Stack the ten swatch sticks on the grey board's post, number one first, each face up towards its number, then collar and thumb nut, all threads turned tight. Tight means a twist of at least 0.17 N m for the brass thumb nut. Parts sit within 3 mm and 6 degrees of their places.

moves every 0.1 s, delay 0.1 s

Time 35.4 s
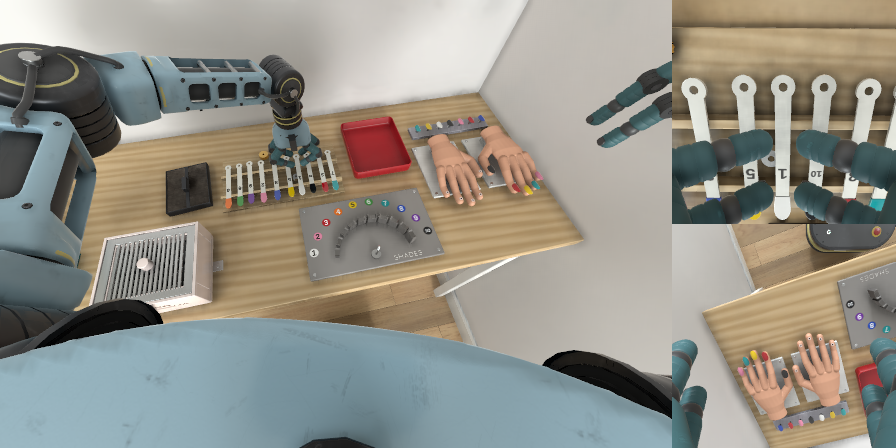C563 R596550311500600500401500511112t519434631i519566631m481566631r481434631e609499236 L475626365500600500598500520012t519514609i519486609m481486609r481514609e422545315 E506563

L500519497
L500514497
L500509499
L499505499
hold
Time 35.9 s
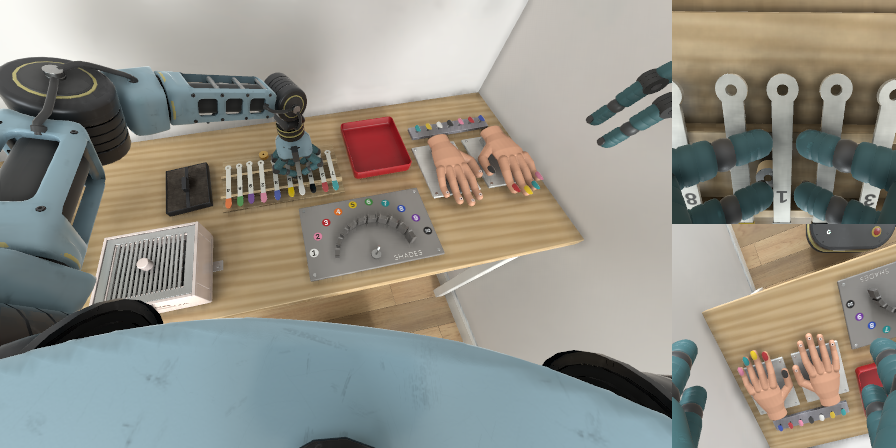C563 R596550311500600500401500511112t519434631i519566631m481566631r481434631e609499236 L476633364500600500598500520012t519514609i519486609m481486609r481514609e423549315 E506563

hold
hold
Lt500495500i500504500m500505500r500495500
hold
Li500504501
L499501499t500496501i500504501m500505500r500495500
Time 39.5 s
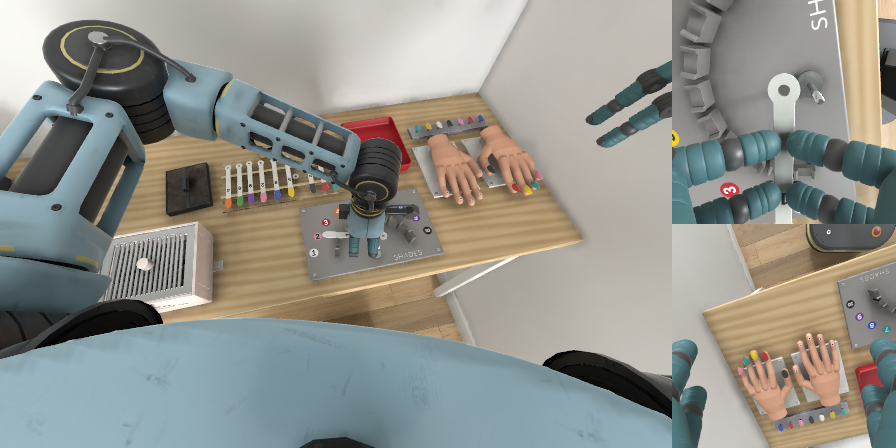C563 R596550312500600500401500511112t519434631i519566631m481566631r481434631e609499236 L513622309500600500497500400003t519509608i519490608m481491609r481509609e442542318 E506563

L494500488
L494501487
L495501489
L496501492499501500500
L498500495
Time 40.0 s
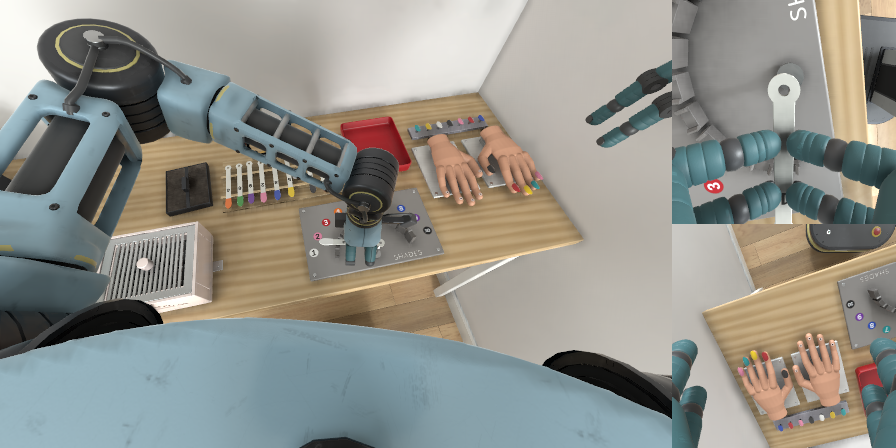C563 R596550312500600500401500511112t519434631i519566631m481566631r481434631e609499236 L512622305500600500497500400003t519509608i519490608m481491609r481509609e441541318 E506563

hold
L499500498500500500500
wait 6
L499501499
L499502499
L499503499
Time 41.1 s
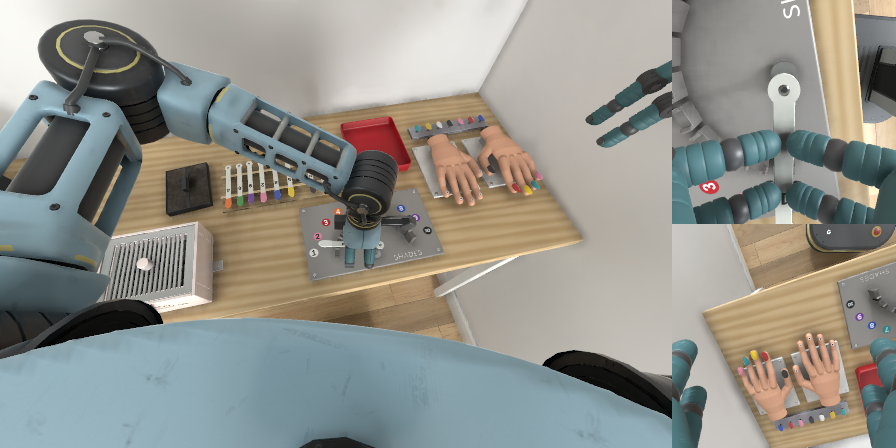C563 R596550312500600500401500511112t519434631i519566631m481566631r481434631e609499236 L512622304500600500497500400003t519509608i519490608m481491609r481509609e441542318 E506563

L499505500
L499508500e503501500
L499511499
L499515499i500502499
L499519499
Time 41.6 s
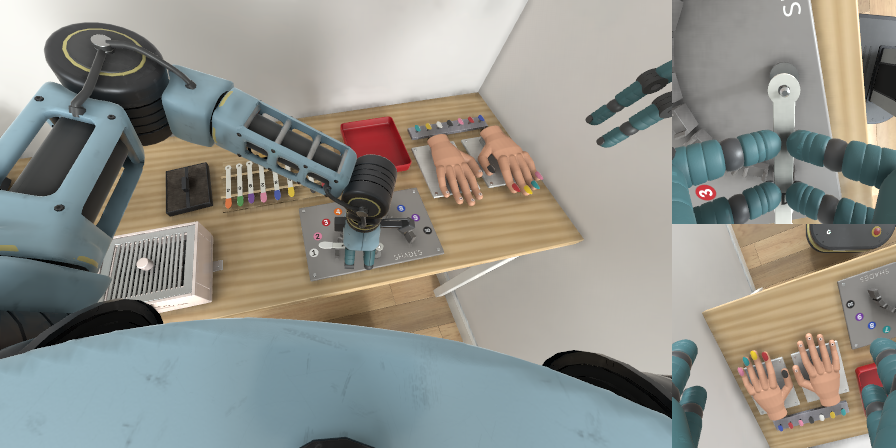C563 R596550312500600500401500511112t519434631i519566631m481566631r481434631e609499236 L512625304500600500496500400003t519509608i519490608m481491609r481509609e442542318 E506563

L499521499
L499521499
L499517499
L499512499
hold
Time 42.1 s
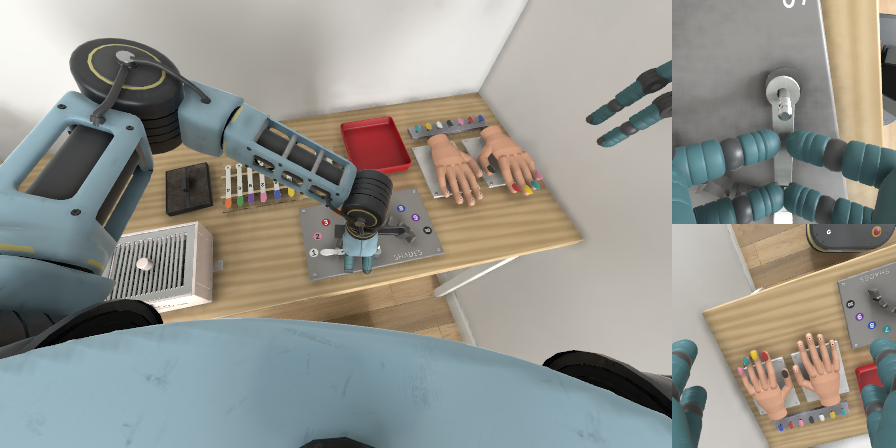C563 R596550312500600500401500511112t519434631i519566631m481566631r481434631e609499236 L512632304499600500497500400003t519509608i519490609m481493607r481507607e443546318 E506563

hold
hold
hold
hold
Lt500499500i500501500m500501500r500499500
Lt500501500i500499500m500499500r500501500
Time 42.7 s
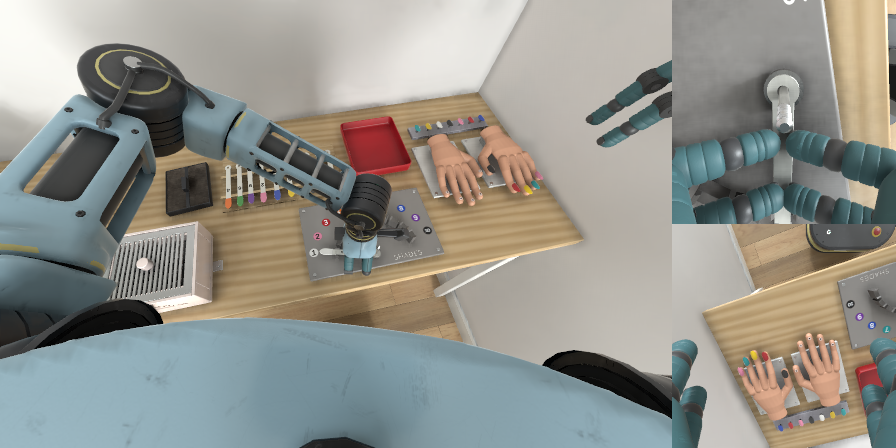C563 R596550312500600500401500511112t519434631i519566631m481566631r481434631e609499236 L512634304500600500497500400003t519509608i519490609m481493607r481507607e444547318 E506563

Lt500504500i500497500m500497500r500503500
Lt500505500i500495500m500495500r500505500
Li500497500m500495500r500506500
Li500498500m500495501r500505501
hold
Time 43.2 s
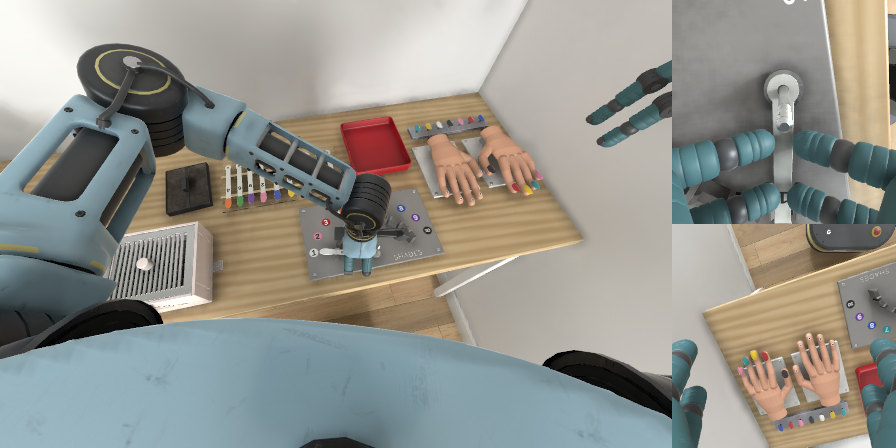C563 R596550312500600500401500511112t519434631i519566631m481566631r481434631e609499236 L512634304500600500497500400011t519513608i519486609m481489608r481512608e444547318 E506563

Lm500498501r500502501
Lt500501501r500501501
L499499500
L499495500
L499490500
L498480499
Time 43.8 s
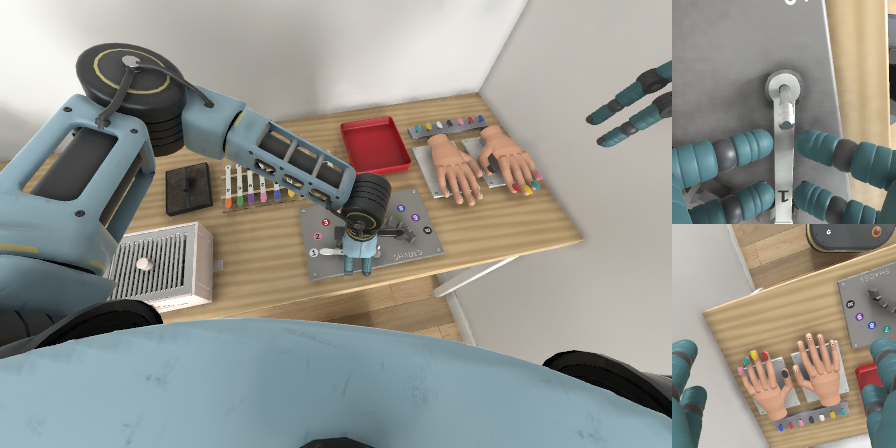C563 R596550312500600500401500511112t519434631i519566631m481566631r481434631e609499236 L512633304500600500497500400012t519514609i519486609m481486609r481514609e443547318 E506563

L497472501500498500500
L491465507500493500500
L482464515500485500500
L468469528500474500500
L455477539500463500500
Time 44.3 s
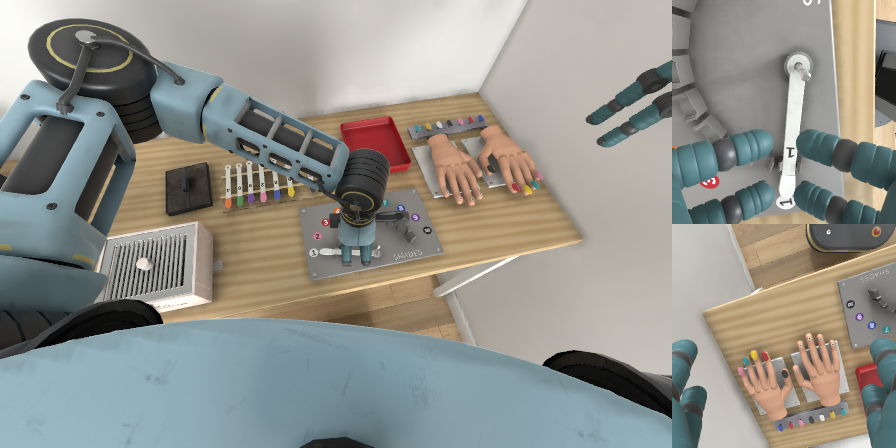C563 R596550312500600500401500511112t519434631i519566631m481566631r481434631e609499236 L508622307500600500506500400012t519514609i519486609m481486609r481514609e439541318 E506563

L444486550500453500500
L436493557500447500500e443494484
L432497560500443501500
L430499562500442501500
L429500562500441501500
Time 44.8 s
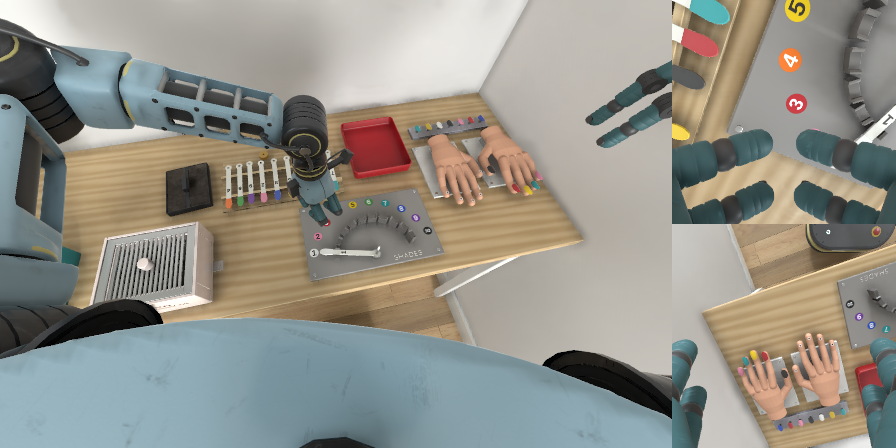C563 R596550312500600500401500511112t519434631i519566631m481566631r481434631e609499236 L487618328501600499565499424012t519514609i519486609m481486609r481514609e418538313 E506563

L429502563501441501500
L431507561501442501500
L435514557501446502500
L445521548500454501500
L456526538501463501500
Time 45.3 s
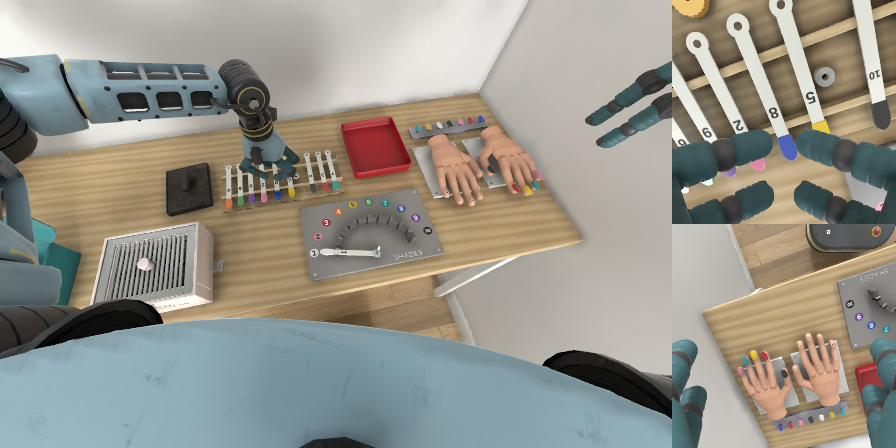C563 R596550312500600500401500511112t519434631i519566631m481566631r481434631e609499236 L461620352501600499600499491012t519514609i519486609m481486609r481514609e404540307 E506563

L471523525501475501500e504508503
L483518514e505507504
L492511506501494501500e504504503
Le503501502
hold
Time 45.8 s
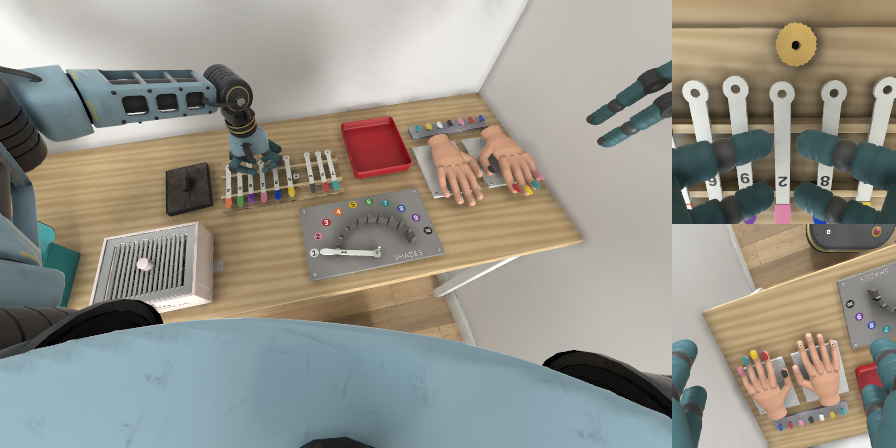C563 R596550311500600500401500511112t519434631i519566631m481566631r481434631e609499236 L451627360500600499598500520012t519514609i519486609m481486609r481514609e404544307 E506563

hold
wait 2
L500501498
L500503497
L501507494
L501510492500499500500
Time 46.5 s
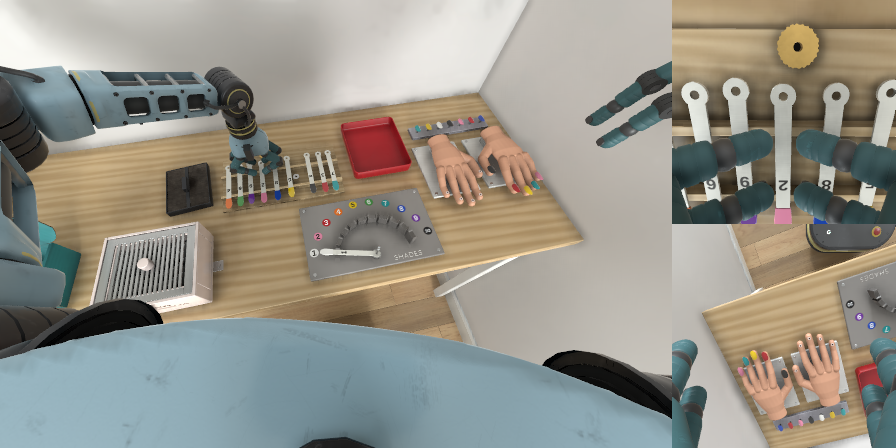C563 R596550311500600500401500511112t519434631i519566631m481566631r481434631e609499236 L451628360500600500598500520012t519514609i519486609m481486609r481514609e404544307 E506563

L501513492
L501514494
L500511496
L500508498
hold
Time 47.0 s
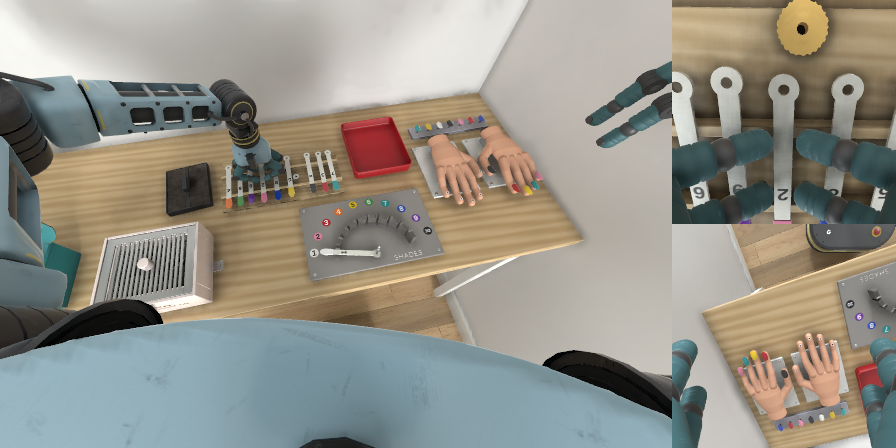C563 R596550312500600500401500511112t519434631i519566631m481566631r481434631e609499236 L452633358500600500598500520012t519514609i519486609m481486609r481514609e404546307 E506563

L500502499
hold
hold
Lt500496500i500504500m500505500r500495500
hold
Lt500496500
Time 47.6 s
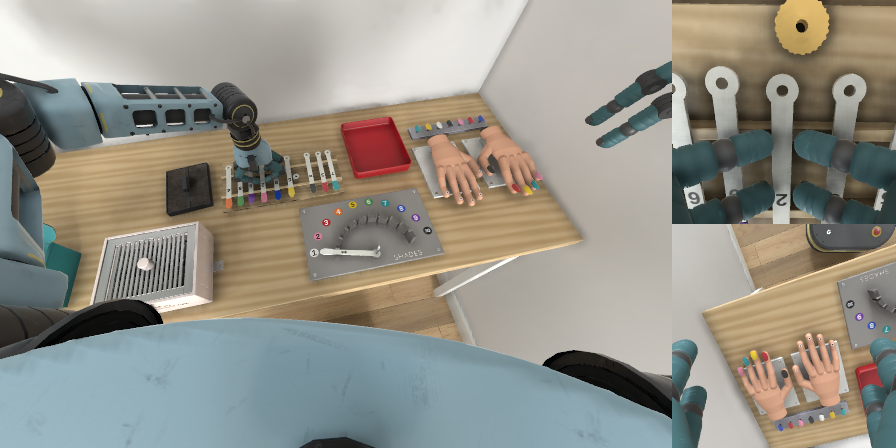C563 R596550312500600500401500511112t519434631i519566631m481566631r481434631e609499236 L452634358500600500598500520009t519512608i519487608m481488609r481512609e404546307 E506563

Lt500496501i500504501m500505500r500495500
Lt500496501i500504501m500499500r500501500
Lt500501500i500500501m500501500r500499500
Lt500499499i500502498m500503498r500497498
Lt500499498i500503497m500504498
L499500499t500498499i500504498r500496498
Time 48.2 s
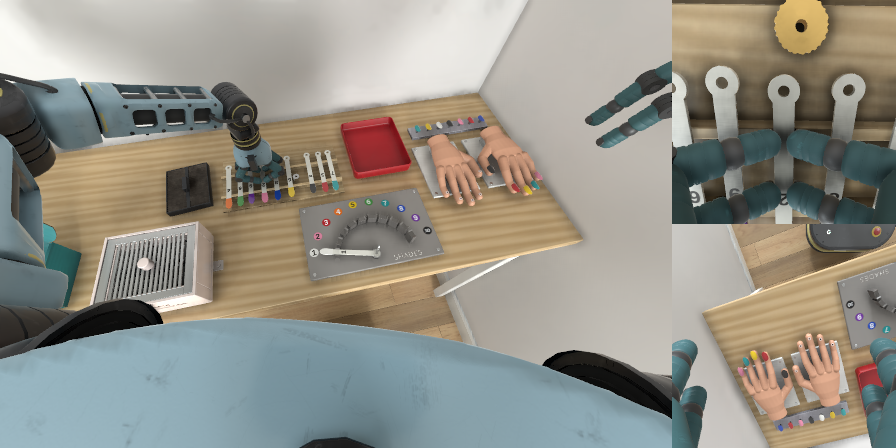C563 R596550312500600500401500511112t519434631i519566631m481566631r481434631e609499236 L452634358500600500598500520003t519509609i519491609m481491609r481509609e404546307 E506563

L499497499m500504498
L499489499
L500479498500501500500i500503498
L506470494500506500500r500496497
L514465488500514500500
L526465479500526500500
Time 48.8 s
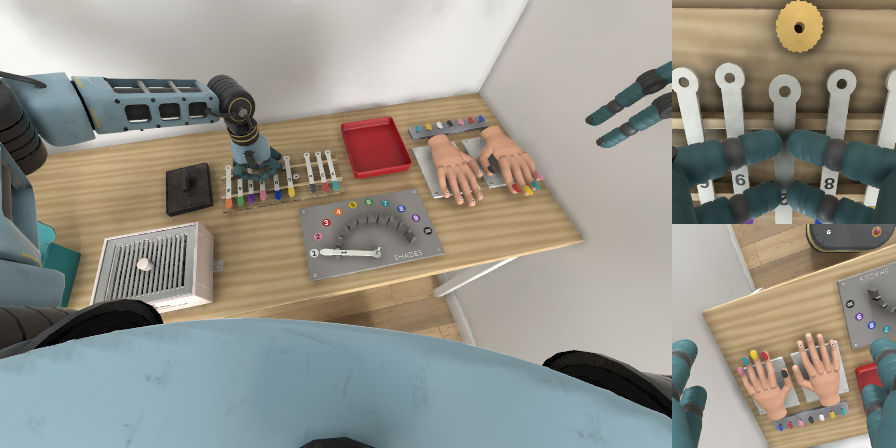C563 R596550311500600500401500511112t519434631i519566631m481566631r481434631e609499236 L452629358500600500598500519003t519509609i519491609m481491609r481509609e403544306 E506563

L539470469500539500500
L552478460500551500500
L561487452500560500500e523490513
L567494448499565500500
L569497446499568500500
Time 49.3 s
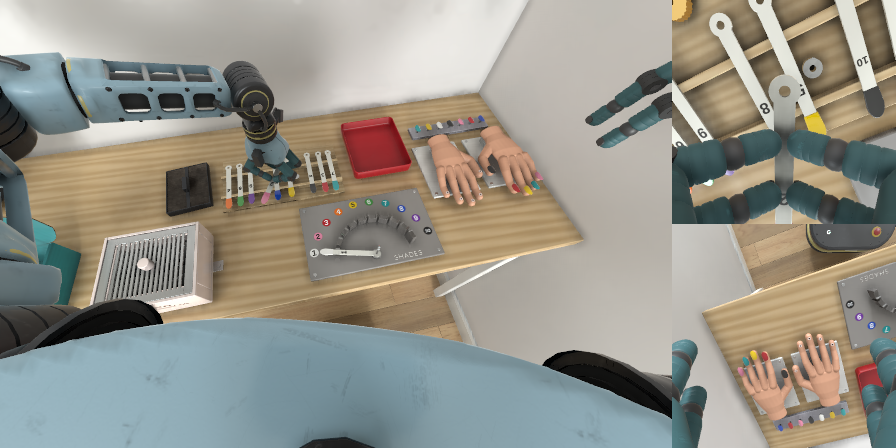C563 R596550312500600500401500511112t519434631i519566631m481566631r481434631e609499236 L470618344500600501591501460003t519509609i519491609m481491609r481509609e408538309 E506563

L570499445499569499500
L570500444499570499500
L569501445499568499500
L566502447499565499500
L558506453499557499500e554506511
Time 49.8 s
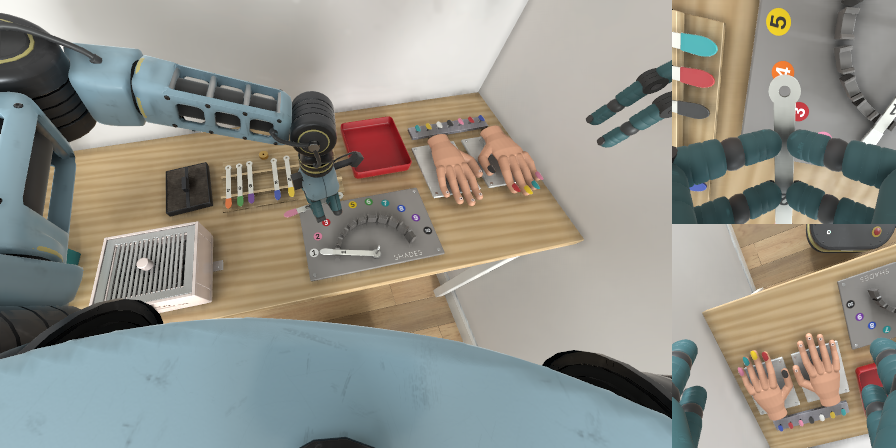C563 R596550312500600500401500511112t519434631i519566631m481566631r481434631e609499236 L494617325499600500531501405003t519509609i519491609m481491609r481509609e423538315 E506563

L547509462499546499500e548506507
L533511473499533499500
L520510483500521499500
L510507491
hold
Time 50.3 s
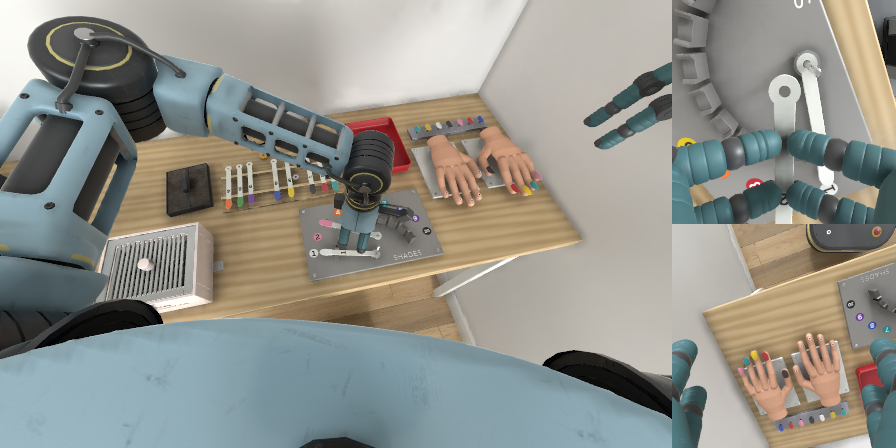C563 R596551312500600500401500511112t519434631i519566631m481566631r481434631e609499236 L512621312499600500472500404003t519509609i519491609m481491609r481509609e440541318 E506563

hold
hold
L499500499
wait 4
L498500499
hold
hold
hold
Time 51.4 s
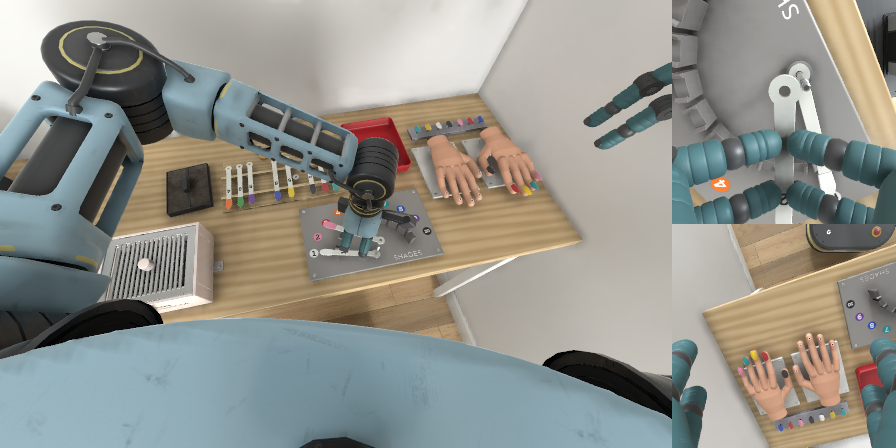C563 R596551312500600500401500511112t519434631i519566631m481566631r481434631e609499236 L513623311500600500468500405003t519509609i519491609m481491609r481509609e441542318 E506563

L498499498
L498499496
L497499494500501500500
L497500492
L497501492
L498501493
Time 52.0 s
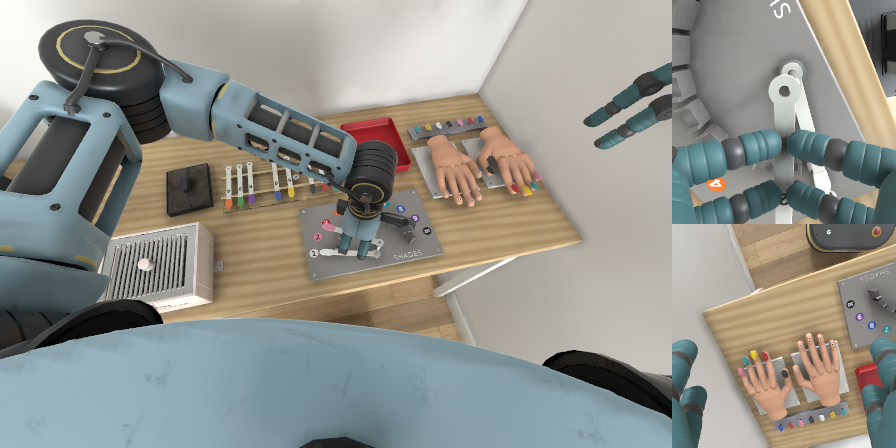C563 R596551312500600500401500511112t519434631i519566631m481566631r481434631e609499236 L512622309500600500467500405003t519509609i519491609m481491609r481509609e441542318 E506563

L498502495
L499503497
L499504499
L499505499
L499507500
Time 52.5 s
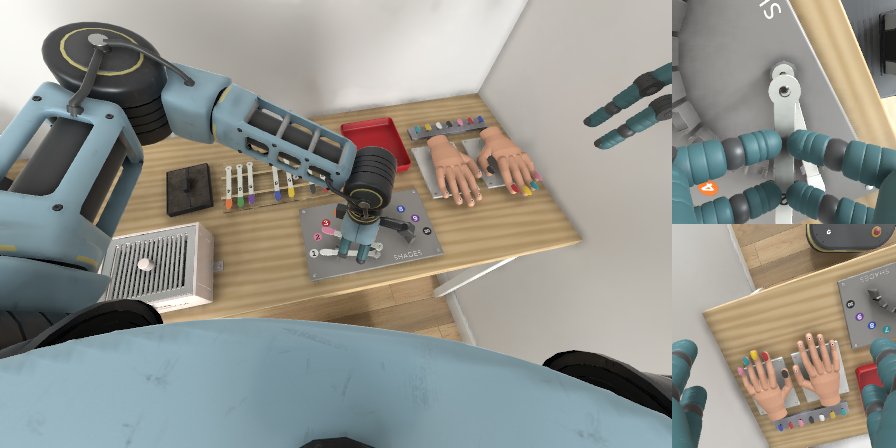C563 R596551312500600500401500511112t519434631i519566631m481566631r481434631e609499236 L512624308500600500467500405003t519509609i519491609m481491609r481509609e441542318 E506563

L499510499
L499515499
L499518499
L499520499
L499519499
